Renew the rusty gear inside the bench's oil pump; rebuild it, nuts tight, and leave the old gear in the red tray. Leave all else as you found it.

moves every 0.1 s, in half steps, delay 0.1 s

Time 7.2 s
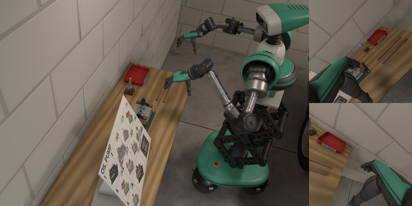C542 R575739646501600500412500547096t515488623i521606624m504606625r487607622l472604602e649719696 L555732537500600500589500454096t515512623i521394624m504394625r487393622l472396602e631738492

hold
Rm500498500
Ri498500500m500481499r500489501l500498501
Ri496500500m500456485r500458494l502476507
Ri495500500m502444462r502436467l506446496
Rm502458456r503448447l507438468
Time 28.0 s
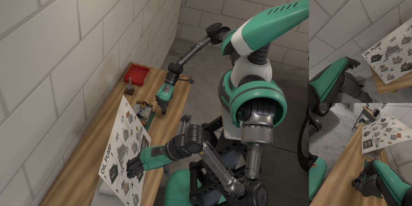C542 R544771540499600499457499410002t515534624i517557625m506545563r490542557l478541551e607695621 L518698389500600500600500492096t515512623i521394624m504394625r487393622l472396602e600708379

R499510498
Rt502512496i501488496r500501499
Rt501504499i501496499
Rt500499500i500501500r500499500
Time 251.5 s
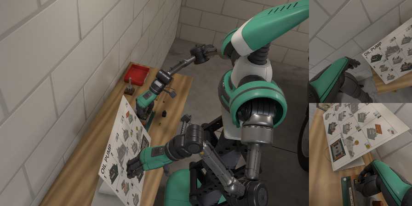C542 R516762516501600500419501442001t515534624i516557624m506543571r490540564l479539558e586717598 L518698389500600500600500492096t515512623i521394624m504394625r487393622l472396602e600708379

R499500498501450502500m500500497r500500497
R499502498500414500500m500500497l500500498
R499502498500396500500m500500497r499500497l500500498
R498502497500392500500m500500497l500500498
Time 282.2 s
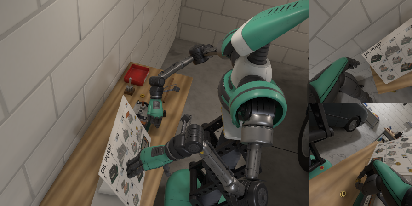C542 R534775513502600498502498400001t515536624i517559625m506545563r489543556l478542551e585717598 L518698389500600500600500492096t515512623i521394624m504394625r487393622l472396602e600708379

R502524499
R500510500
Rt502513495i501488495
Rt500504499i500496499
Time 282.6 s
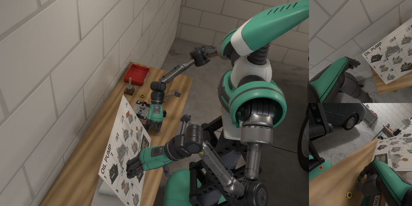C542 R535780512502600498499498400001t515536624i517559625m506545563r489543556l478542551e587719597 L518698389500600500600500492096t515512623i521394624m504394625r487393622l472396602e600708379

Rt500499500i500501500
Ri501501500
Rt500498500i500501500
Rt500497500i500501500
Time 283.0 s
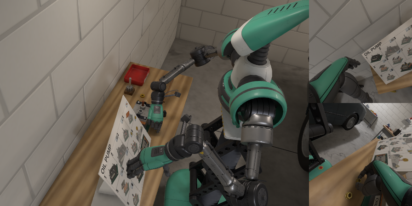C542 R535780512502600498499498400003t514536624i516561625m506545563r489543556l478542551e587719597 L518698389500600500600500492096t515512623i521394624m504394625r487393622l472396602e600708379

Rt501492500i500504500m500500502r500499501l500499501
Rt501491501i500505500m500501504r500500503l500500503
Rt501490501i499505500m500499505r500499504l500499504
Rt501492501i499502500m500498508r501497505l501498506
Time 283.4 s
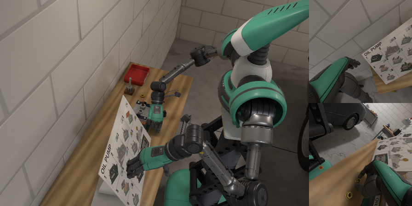C542 R535780512502600498499498400008t515532623i516565625m506545565r490543557l478542552e587719597 L518698389500600500600500492096t515512623i521394624m504394625r487393622l472396602e600708379

Rt500492501i499499500m500498505r500498505
Rm500499505r500499504l500499502
Rr500500503l500500502
Rr500500502
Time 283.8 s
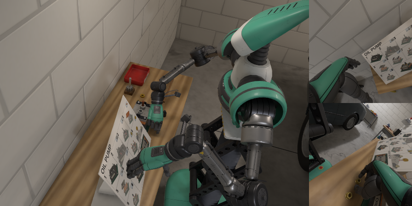C542 R535780512502600498499498400013t515527624i515566625m506543572r490540563l479540558e587719597 L518698389500600500600500492096t515512623i521394624m504394625r487393622l472396602e600708379

Rt500496501m500501501r500500502
R501500502t500497501l501499501
R501484502
R498466501500504500500t500494501i500503500
R487446502500522500500t500498500e500478519
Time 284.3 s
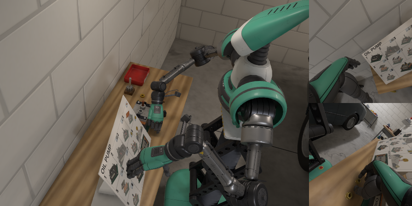C542 R535780512502600498499498400016t515524625i515566625m506544574r490540566l479539560e587718598 L518698389500600500600500492096t515512623i521394624m504394625r487393622l472396602e600708379

R476438506502546499500t500501500
R465430509502570499500
R458430508502586499500
R453434509503594501500
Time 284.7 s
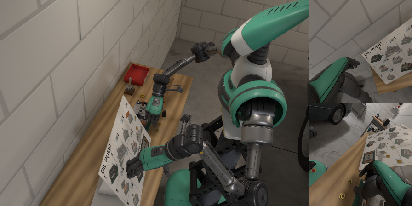C542 R531768513502600499470499404018t515523625i515569625m506544574r490540566l479539560e587714602 L518698389500600500600500492096t515512623i521394624m504394625r487393622l472396602e600708379

R453444509503596501500
R453460509502596499500
R452472510502598499500
R452484510503598501500
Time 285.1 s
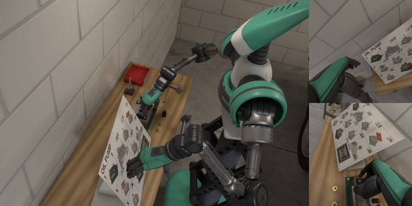C542 R521756515501600499418500443017t515524625i515569625m506544574r490540566l479539560e587716600 L518698389500600500600500492096t515512623i521394624m504394625r487393622l472396602e600708379

R453494509503594501500
R459502507503586501500
R467506507503574501500
R479512504503548501500
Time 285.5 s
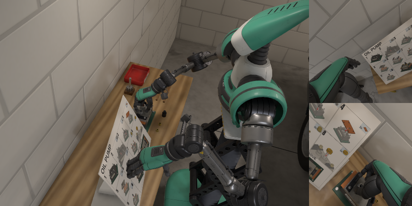C542 R511754517500600499400500504017t515524625i515569625m506544574r490540566l479539560e582723587 L518698389500600500600500492096t515512623i521394624m504394625r487393622l472396602e600708379

R489514502502522499500
hold
R501504502502500499500
hold
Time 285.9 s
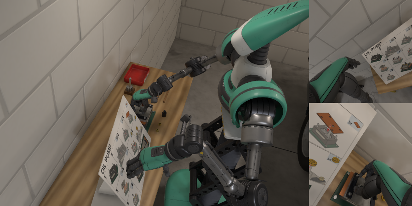C542 R508756518500600500404500527017t515524625i515569625m506544574r490540566l479539560e580725580 L518698389500600500600500492096t515512623i521394624m504394625r487393622l472396602e600708379

hold
R499510498
R499520498
R502524499
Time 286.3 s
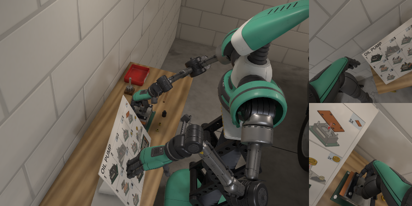C542 R508757518500600501403500526017t515524625i515569625m506544574r490540566l479539560e580726580 L518698389500600500600500492096t515512623i521394624m504394625r487393622l472396602e600708379

R501520502
R501516502
R500512500
hold
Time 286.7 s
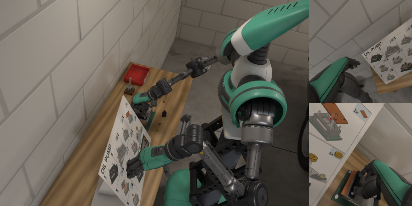C542 R508761518500600501403500526017t515524625i515569625m506544574r490540566l479539560e581727580 L518698389500600500600500492096t515512623i521394624m504394625r487393622l472396602e600708379

hold
Rt500505499i500498500
Rt500507499i500496500
Ri500496500
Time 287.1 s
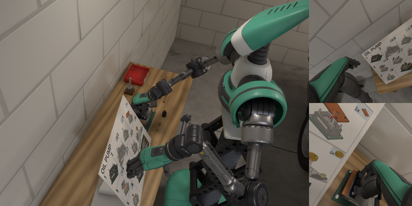C542 R508762518500600501403500526015t515526624i515568625m506544574r490540566l479539560e581727580 L518698389500600500600500492096t515512623i521394624m504394625r487393622l472396602e600708379

Rt500504500i500495500
R500500500t500498500i500495500
Ri500495500
Rt500503499i500497499l500500499
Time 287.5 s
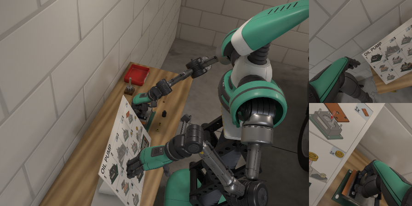C542 R508762518500600501403500526009t515529624i515562626m506544574r490540566l479539560e581727580 L518698389500600500600500492096t515512623i521394624m504394625r487393622l472396602e600708379

Rt500510498i501493497m500500498r500500498l500500498
Rt501515496i502489495m500500497r500500497l501500497
Ri502488496m500500497
Rm500500497r500500497l501501497
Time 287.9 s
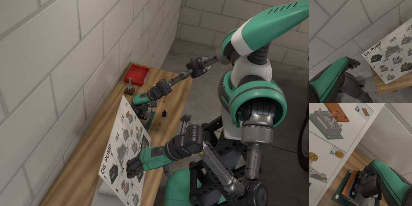C542 R508762518500600501403500526007t515530624i516560624m507544572r490540564l479539558e581727580 L518698389500600500600500492096t515512623i521394624m504394625r487393622l472396602e600708379

R500494500m500500497r500500497
R500488500m500500497l500500498
R500482500m500500497r500500497l500500498
R500480500
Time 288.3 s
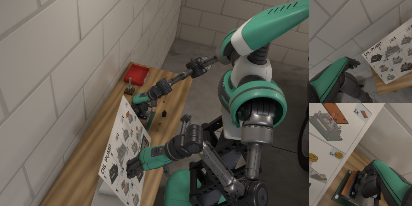C542 R508761518500600501403500526007t515531624i516561625m507544568r490540561l479539555e581727580 L518698389500600500600500492096t515512623i521394624m504394625r487393622l472396602e600708379

R500482500m500500497r500501497l500501498
R500486500
hold
R500496500m500500497r500501498l500501498
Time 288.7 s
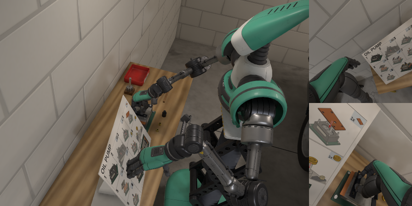C542 R508758518500600501403500526007t515531624i516561625m507544565r490541558l479540553e580726580 L518698389500600500600500492096t515512623i521394624m504394625r487393622l472396602e600708379

hold
hold
R491486515m500501499r499501499l500501499e493490512
R480476532e493482522
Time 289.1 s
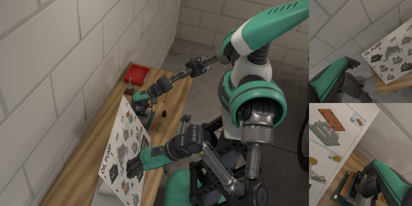C542 R508757518500600501403500526007t515531624i516561625m507544563r490542556l478541551e580726580 L518698389500600500600500492096t515512623i521394624m504394625r487393622l472396602e600708379

R463472560
R451482579500500500500
R444496594
R444512594501502502500
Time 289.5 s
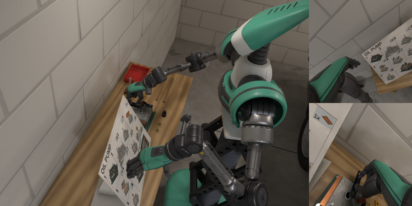C542 R500753531500600501403500526007t515531624i516561625m507545562r490542556l478542550e580722586 L518698389500600500600500492096t515512623i521394624m504394625r487393622l472396602e600708379

R449536586
R454560576
R460578564
R467584555e507504503
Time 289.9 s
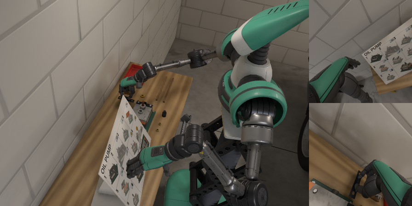C542 R490762548500600501404500527007t515531624i516561625m507545562r490542556l478542550e582720591 L518698389500600500600500492096t515512623i521394624m504394625r487393622l472396602e600708380

R477578539e503506498
R488566522501500502500e503508493
R495546508
R498526501
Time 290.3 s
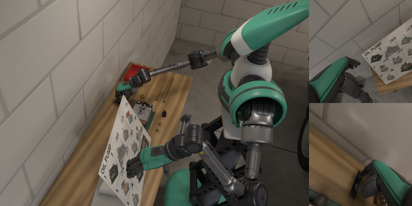C542 R486777555500600502404500527007t515531624i516561625m507545562r490542556l478542550e583721591 L518698389500600500600500492096t515512623i521394624m504394625r487393622l472396602e600708379

R502510499
Rt501509498i502491497r500501500
Rt500503499i500497499r500501500
Rt500499500i500501500r500499500
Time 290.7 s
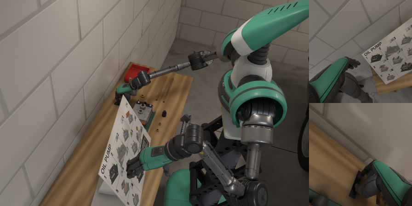C542 R486779555500600502404499527007t515531624i516561625m507545562r490543556l478542550e583722590 L518698389500600500600500492096t515512623i521394624m504394625r487393622l472396602e600708379

Rt500499500r500499500
Rt500498500i500502500
Rt500498500i500502500
Rt500496500i500504500
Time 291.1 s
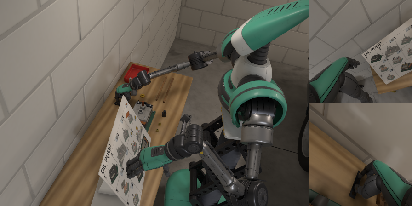C542 R486779555500600502404499527011t515529624i516563625m507545562r490542556l478542550e583722590 L518698389500600500600500492096t515512623i521394624m504394625r487393622l472396602e600708379

R500500500t500497500i500504500m500499503r500499502l500499501
Ri500504500m500498507r500499504l500499503
Rt500499500m500498508l501498506
Rm499499507r500499506l501499504
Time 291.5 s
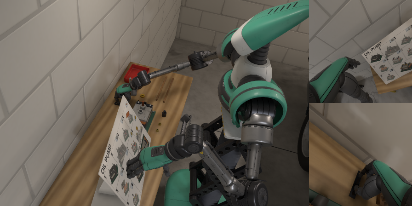C542 R486779555500600502404499527015t515525624i516568625m507544567r490541559l478541552e583722590 L518698389500600500600500492096t515512623i521394624m504394625r487393622l472396602e600708379

Rm499500505l501498504
Rm500500502r500500504l501499503
Ri499500500m500500502r500500502
Rr500500502l500500502
R500496500m500501502r500500502
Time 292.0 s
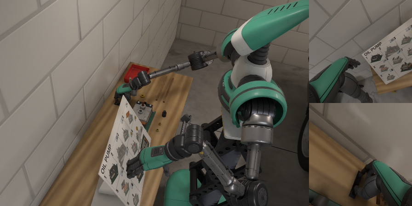C542 R486779555500600502404499527016t515525624i515569625m506543573r490540564l479539558e583722590 L518698389500600500600500492096t515512623i521394624m504394625r487393622l472396602e600708379

R500482500m500501501l500500501
R502464499
R513450494
R528442489
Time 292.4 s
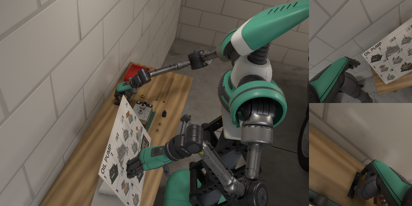C542 R486774555500600502404499527016t515525624i515569625m506544574r490540566l479539559e583721591 L518698389500600500600500492096t515512623i521394624m504394625r487393622l472396602e600708379

R546436482
R557432475
R565434472499500498500
R570440469e515490523
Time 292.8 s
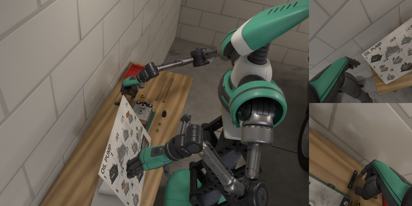C542 R495761551499600502404498527016t515525624i515569625m506544574r490540566l479539559e586720595 L518698389500600500600500492096t515512623i521394624m504394625r487393622l472396602e600708379

R576458467
R580478465
R568498472
R548508478
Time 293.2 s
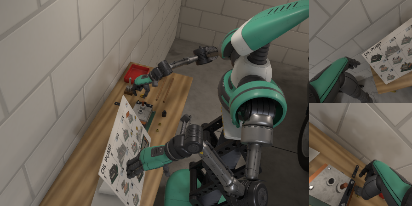C542 R511753544499600501404499527016t515525624i515569625m506544574r490540566l479539559e591719600 L518698389500600500600500492096t515512623i521394624m504394625r487393622l472396602e600708379

R526514488
R511514495
R502510499499500498500
R500504500499500498500
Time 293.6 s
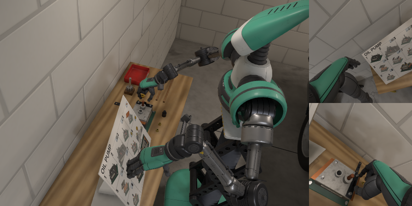C542 R516756542500600501404499527016t515525624i515569625m506544574r490540566l479539559e593720600 L518698389500600500600500492096t515512623i521394624m504394625r487393622l472396602e600708379

hold
hold
R500512500
R500524500
R501528502
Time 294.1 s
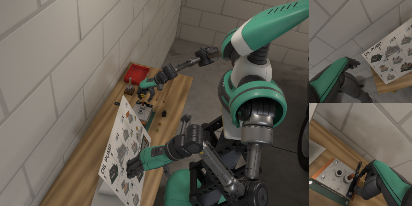C542 R515757542500600501404500527016t515525624i515569625m506544574r490540566l479539559e594721600 L518698389500600500600500492096t515512623i521394624m504394625r487393622l472396602e600708379

R501520502
R500512500
hold
hold
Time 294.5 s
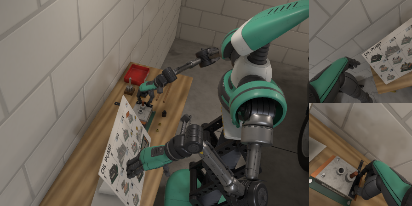C542 R516761542500600501404500527016t515525624i515569625m506544574r490540566l479539559e595722599 L518698389500600500600500492096t515512623i521394624m504394625r487393622l472396602e600708379

Rt500501500i500498500
Rt500507500i500492500
Rt500501500i500499500
Rt501506499i501494499m500500499r500500499l500500499
Rt500502500i500497500m500500501r500501500l501500500
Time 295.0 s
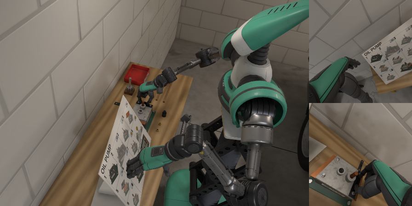C542 R515762542500600501404500527010t515529624i515565625m506544574r490540566l479539559e595722599 L518698389500600500600500492096t515512623i521394624m504394625r487393622l472396602e600708379

Rr500500501
Rt500498500i500501500m500500501r500500501l500500501
Rt501504499i501496498m500500498r500500499l500500499
Rt501510498i502490497m500500497r500500497l500500497
Rt501512497i502488497m500500497
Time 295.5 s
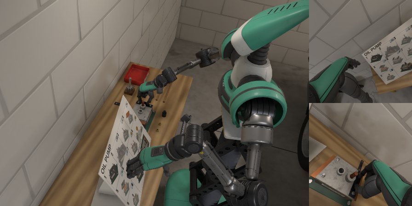C542 R515761542500600501404500527008t515530624i516562625m506544574r490540566l479539559e595722599 L518698389500600500600500492096t515512623i521394624m504394625r487393622l472396602e600708379

Rm500500497r500500497l501501497
R502494499t501513496i502488496m500500497r500500497l501501497
R502488499m500500497r500500497
R500482500i501487496m500500497r500500497l500500498
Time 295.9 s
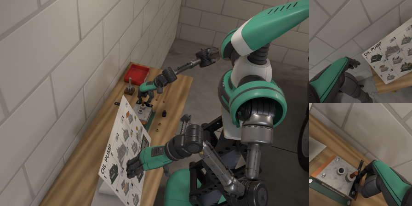C542 R516761542500600501404500527006t516532624i516561625m507544570r490540562l479540555e595722599 L518698389500600500600500492096t515512623i521394624m504394625r487393622l472396602e600708379

R500480500m500500497r500500497l500500498
R500482500
R500486500m500500497r500501497l500501498
hold
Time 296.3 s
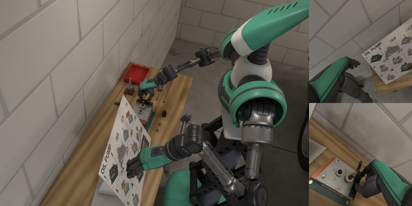C542 R516757542500600501404500527006t515531624i515561625m507544567r490540559l479540553e594721600 L518698389500600500600500492096t515512623i521394624m504394625r487393622l472396602e600708379

hold
Rm500501498r499501499l500501499
hold
R499498503
R486488512m500500499r500502499
R470480524501500502500
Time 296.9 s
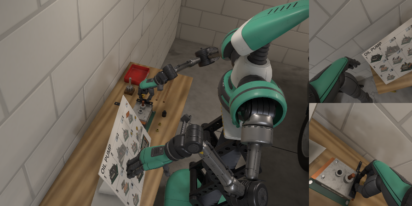C542 R515757542500600501404500527007t515531624i515561625m507545563r490542556l478542551e594721600 L518698389500600500600500492096t515512623i521394624m504394625r487393622l472396602e600708379

R445486543e482480509
R426504558502500503500e481480508
R419530562502500503500
R427554557502500503500
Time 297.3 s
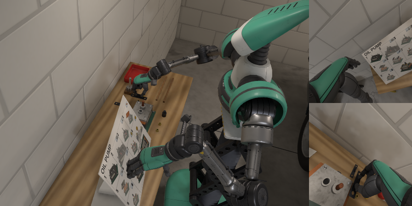C542 R505755550499600502404499527007t515531624i515561625m507545563r490543556l478542551e591718601 L518698389500600500600500492096t515512623i521394624m504394625r487393622l472396602e600708379

R435572550502500503500
R441580545502500503500
R459574532502500503500
R475564521
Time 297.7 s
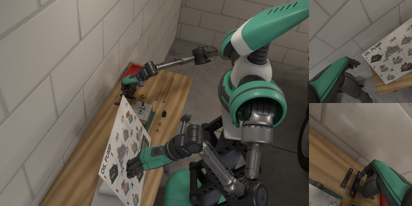C542 R491768561498600503404497527007t515531624i515561625m507545563r490543556l478542551e588719598 L518698389500600500600500492096t515512623i521394624m504394625r487393622l472396602e600708379

R490544507
R498526501
R502512499
Rt500509498i501490497
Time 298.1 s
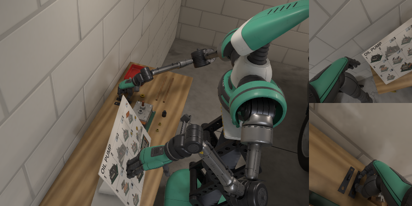C542 R488778563497600504404496527007t515531624i515561625m507545563r490543556l478542551e588721595 L518698389500600500600500492096t515512623i521394624m504394625r487393622l472396602e600708379

Rt500503499i500497499
Rt500499500i500501500
hold
Rt500498500i500502500
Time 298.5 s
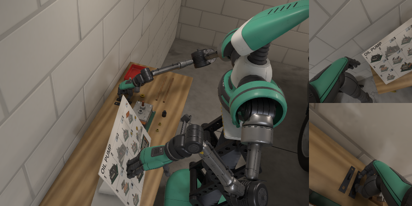C542 R488779563497600504404496527009t515530624i515563625m507545563r490543556l478542551e588721595 L518698389500600500600500492096t515512623i521394624m504394625r487393622l472396602e600708379

Rt500498500i500502500
Rt500495500i500505500m500500502r500499501l500499501
Ri500505500r500500503
Rm500498507r500499505l501498505
Rm500498508r500497505l501499504
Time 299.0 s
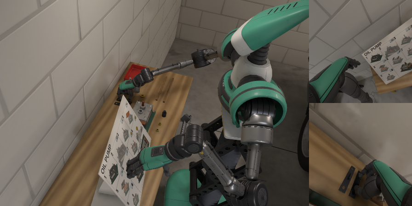C542 R488779563497600504404496527016t515525624i515568625m507545565r490543558l478541552e588721595 L518698389500600500600500492096t515512623i521394624m504394625r487393622l472396602e600708379

Rm499499507r500498506
Rm499501505r500500503l500500502
Rm500500502r500501503
Rm500501502r500500502l500500502
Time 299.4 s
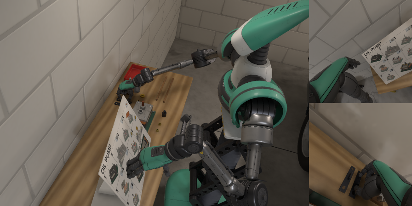C542 R488779563497600504404496527016t515525624i515569625m506543573r490541564l478540556e588721595 L518698389500600500600500492096t515512623i521394624m504394625r487393622l472396602e600708379

hold
R500496500l500500502
R500486500
R500474500r500500501
R500474500l501500501
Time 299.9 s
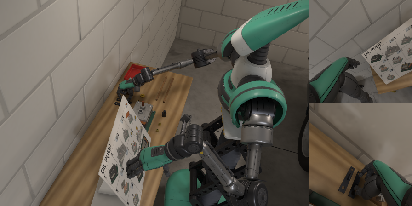C542 R488777563497600504404496527017t515525624i515569625m506544574r490541565l478540559e588721596 L518698389500600500600500492096t515512623i521394624m504394625r487393622l472396602e600708379

R500480500
R500490500
hold
hold
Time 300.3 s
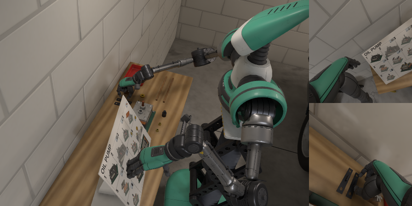C542 R488774563497600504404496527017t515525624i515569625m506544574r490541566l479539559e588720596 L518698389500600500600500492096t515512623i521394624m504394625r487393622l472396602e600708379

hold
Rt500496501i500505501m500500504r500499501
Rt500485502i500517502m499505522r500496511l501498506
Rt500473502i502528501m498528544r498511540l501500525
Rt500469499i503529498m497551545r496541553l497523546
Rt500477497i505519497m499552528r497568540l491556539
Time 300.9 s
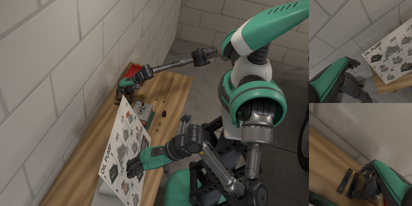C542 R488774563497600504404496527055t515505627i516592627m504556609r490541593l481537576e588720596 L518698389500600500600500492096t515512623i521394624m504394625r487393622l472396602e600708379

Ri504509498m500533508r499557516l491563517
Rm501518500r501525501l495541499
Rm500509499r501509498l500518494
R502496499r500504499l501506497
